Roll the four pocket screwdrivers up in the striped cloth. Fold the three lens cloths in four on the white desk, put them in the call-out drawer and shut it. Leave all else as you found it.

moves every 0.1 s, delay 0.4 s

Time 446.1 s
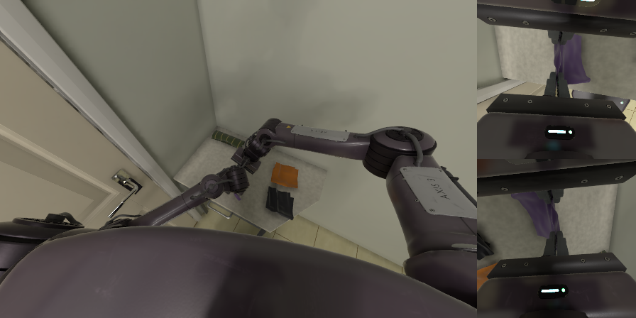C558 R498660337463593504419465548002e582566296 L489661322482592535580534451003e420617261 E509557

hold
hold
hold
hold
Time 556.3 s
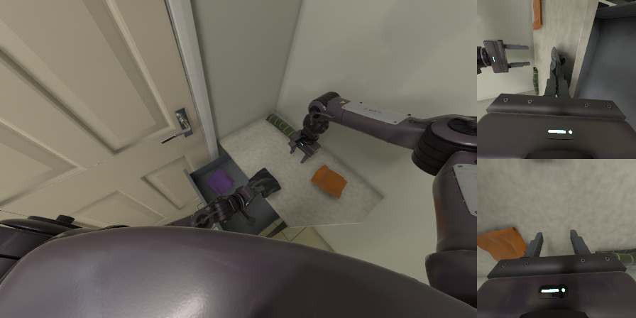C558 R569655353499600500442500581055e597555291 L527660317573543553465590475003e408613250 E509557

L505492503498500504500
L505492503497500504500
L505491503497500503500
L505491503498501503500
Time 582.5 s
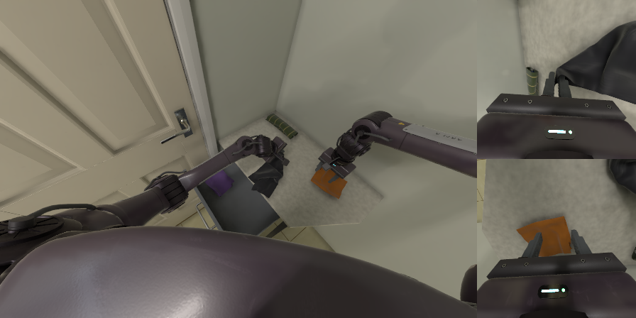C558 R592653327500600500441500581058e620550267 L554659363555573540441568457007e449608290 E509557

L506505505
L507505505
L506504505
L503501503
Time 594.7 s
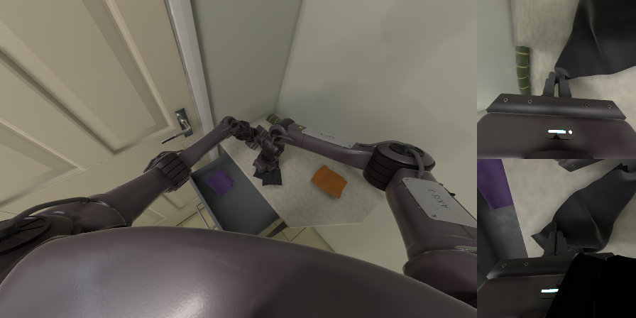C558 R529670343494599509581500559002e586574292 L539665382562574528440567456007e453597302 E509557

R503490498
R504489497
R504487496
R505486495
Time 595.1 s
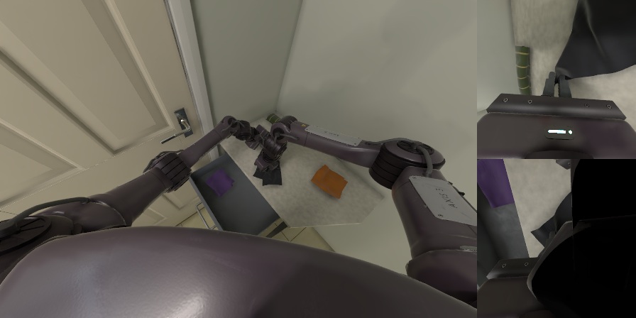C558 R530666342494599509581500559002e587572292 L539664381562574528440567456007e452597302 E509557

R505486495
R505485495
R505485495
R505489496499500500500
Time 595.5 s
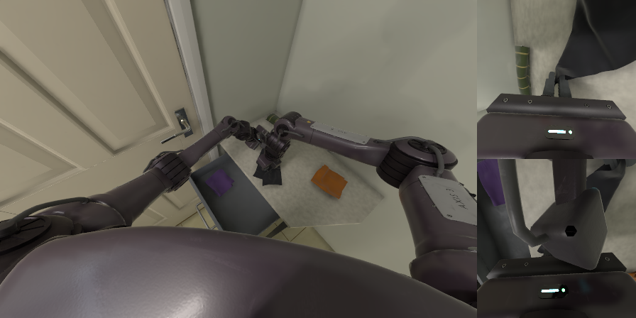C558 R532661342494599509581500559002e590570291 L539664381562574528440567456007e452597301 E509557

hold
R500498499
hold
hold
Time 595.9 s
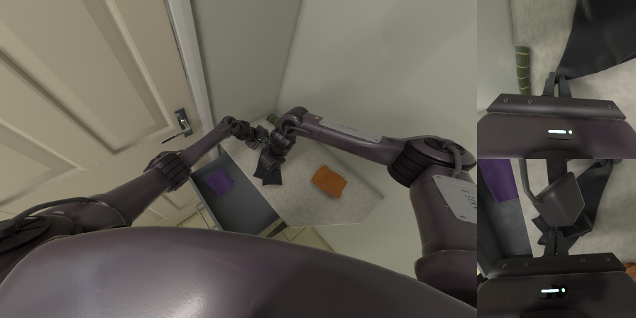C558 R535655340494599509581500559002e594567290 L539664382562574528440567456007e452597302 E509557

hold
R505496496501498500500 L498489496
R510492493501496500500 L496479494501499501500
R512490492500495500500 L495474493502499501500
R511490492500494499500 L496475492502499501500e492505496
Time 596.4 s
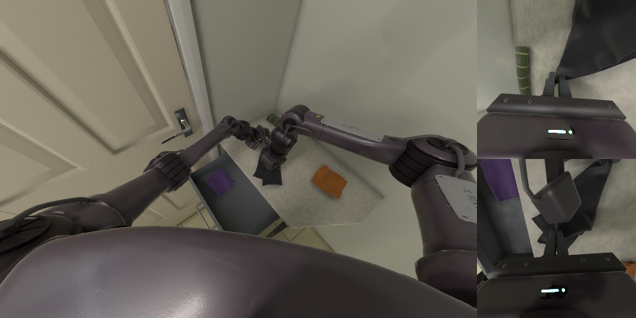C558 R535654340494599508581500559002e594567289 L539664382562574528440567456007e452597302 E509557

R511491493500495499500e509486497 L496476494501498501500
R512491493500494499500e510481497 L496477494501498501500
R514489493502490498500e509485496 L494480492501498501500
R514488493503486496500 L492485490501498502500
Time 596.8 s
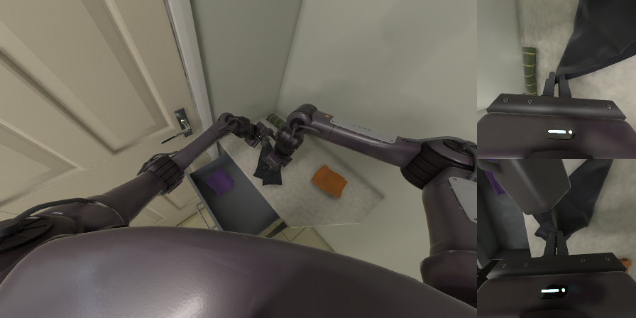C558 R539651337494599508577500564002e599565287 L537656380560574530440567457007e447599300 E509557

R515487493504485495500 L491487489500499503500
R516487494504484494500 L491486489500499503500
R516487495504484494500 L491487489500498503500
R515487494503484495500e509484493 L490487490501498503500
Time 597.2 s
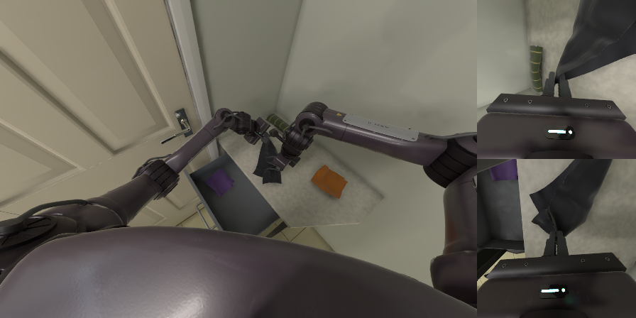C558 R545647335495599510568496573002e604559285 L535647377558575533440566456007e443601298 E509557

R515486494503485495500e509480493 L491486490501498503500
R514487495504486495500e508484492 L491487490500498503500
R508492496502491497500 L494493493
hold
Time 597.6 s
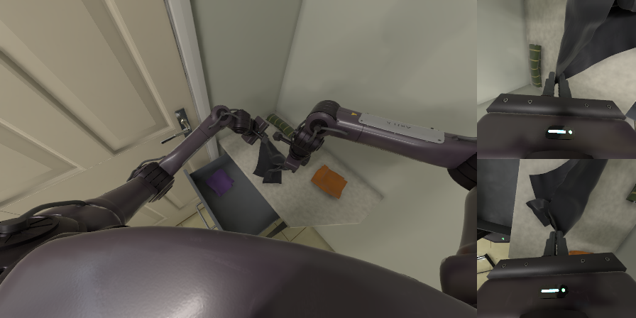C558 R552642333500599515548487587002e609555281 L532642372553577535438564455007e439602297 E509557

hold
R499500500
hold
R499499498501500500500 L499498499
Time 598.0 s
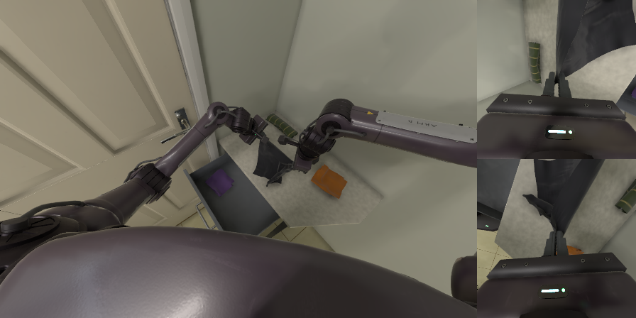C558 R557637331503598519532481593002e612548278 L529637370550579536436562454007e437603296 E509557

hold
hold
hold
R500498500 L499498499
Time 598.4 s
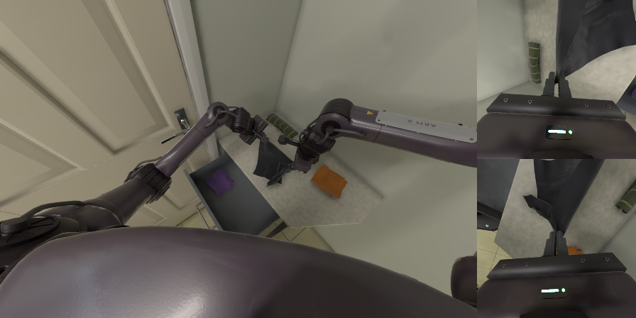C558 R557638331503598519532481593002e612548278 L529638369550579536436562454007e437603296 E509557

R499493499e498494502 L499493499e501492502
R499485499e498486502 L500485499e501484502
R499478499e498481502 L500478499e502479502
R499474499e499479502 L499474498e503478502
R499475499e499479502 L499474498e502478502
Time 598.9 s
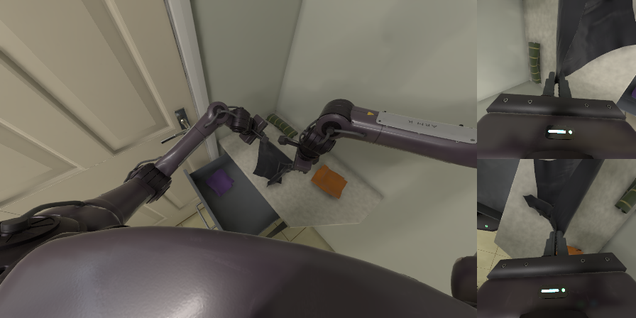C558 R557637331503598519532481593002e613548277 L529637370550579536436562454007e437603296 E509557

R500479499e498480502 L499478499e502478502
R500481499e498481502 L499481500e502479501
R499480499e498481502 L499480500e502479501
R499479498e498481502 L499479499e501479502
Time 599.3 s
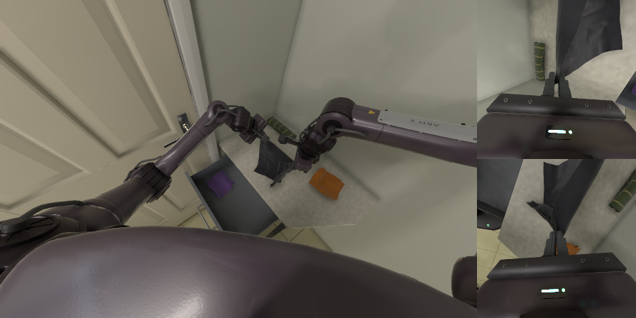C558 R557636331503598520532481593002e613547277 L529636370550579536436562454007e437602297 E509557

R499480498e498482502 L499480498e501479502
R499480499e498481502 L499480498e501479501
R499482499e498482502 L499482499e501479500
R499488499e498485503 L499488499e501482500
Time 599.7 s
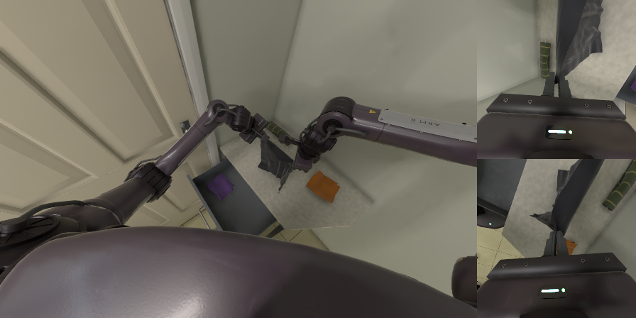C558 R557636331503598519532481593002e613547277 L529636370550579536436562454007e437602297 E509557

hold
L499499499
R500499499
hold
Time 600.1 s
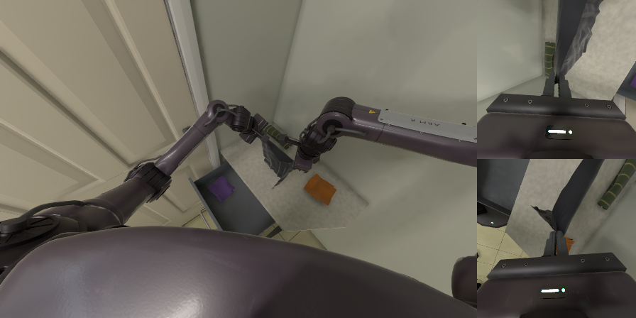C558 R557636331503598519532481593002e613547277 L529636370550579536436562454007e437602297 E509557

hold
hold
hold
hold
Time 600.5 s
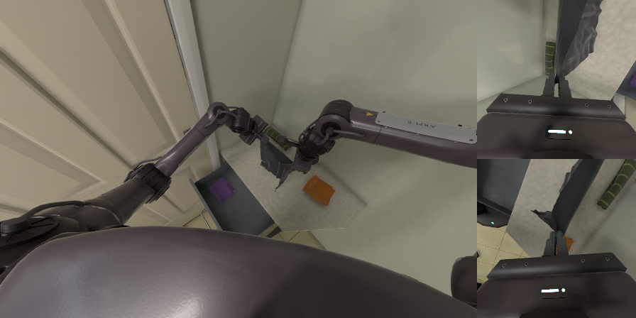C558 R557638331503598519532481593002e613548277 L529638370550579536436562453007e437603296 E509557

hold
hold
hold
hold
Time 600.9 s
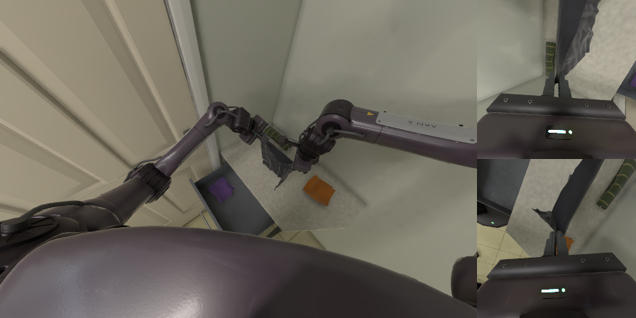C558 R557638331503598519532481593002e613548277 L529638370550579536436562454007e437603296 E509557

hold
hold
hold
hold
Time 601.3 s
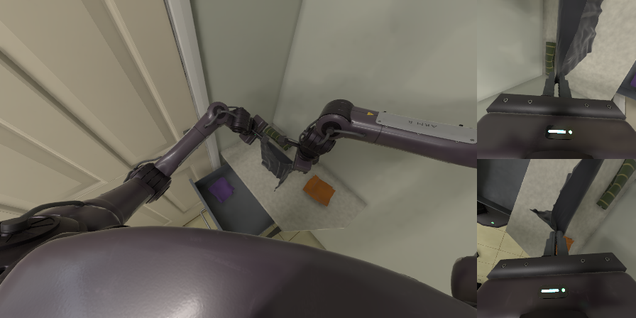C558 R557638331503598519532481593002e613548277 L529638370550579536436562454007e437603296 E509557

hold
hold
hold
hold
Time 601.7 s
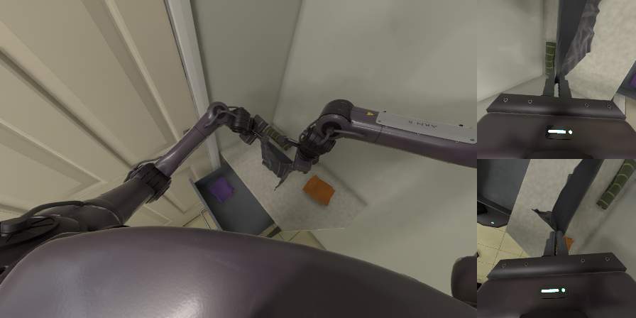C558 R557638331503598519532481593002e613548277 L529638370550579536436562454007e437603296 E509557

hold
R500499499500499499500 L499499497500499500500
R505499500500493497500 L498499490497494498500
R510498501500486495500 L496499483493489496500
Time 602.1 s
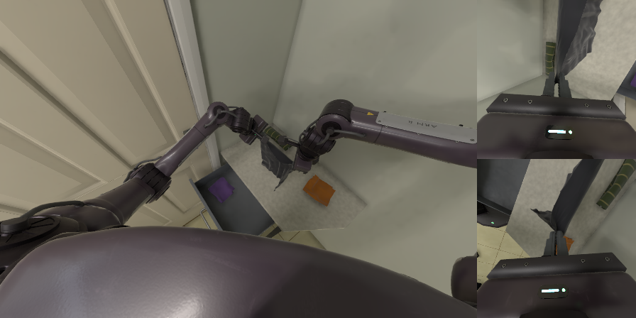C558 R557638331503598519532481593002e613548277 L529638370550579536436562454007e437603296 E509557

R512498502500484494500 L496499479491487495500
R512499502501484494500 L496499479491487495500
R512499502501483494500 L496499480491486495500
R512499502500483494500 L496499480491486495500
R512499503500484494500 L496499479492487495500
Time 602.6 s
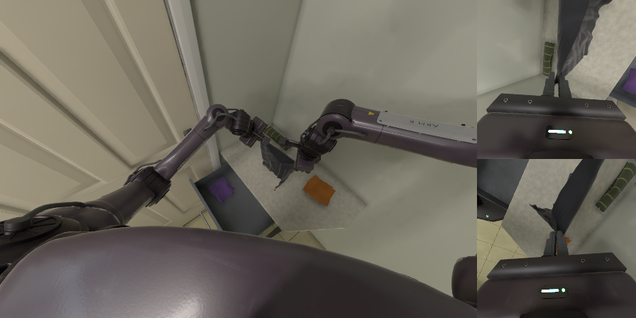C558 R559638331504598520521480596002e613547277 L528637366549579536443561445007e437605293 E509557

R512499503500484494500 L496499479492487495500
R512498502501484494500 L496499480491486495500
R512498502501483494500 L496499480491486495500
R511498502500483494500e501493498 L496499479491487495500
